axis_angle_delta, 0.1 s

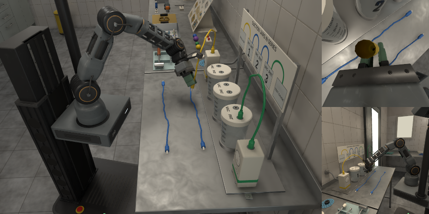R 502 206 134, 52 -45 -73, -22 -89 39, 16. Base. Camera 641 -838 795, -22 76 -61, 97 24 -5

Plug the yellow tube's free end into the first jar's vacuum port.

position: 1.3 3.2 4.4; rotation: 0.86 -0.38 0.33 7.5; gripper: 0.0
base: 0.0 0.0 0.0
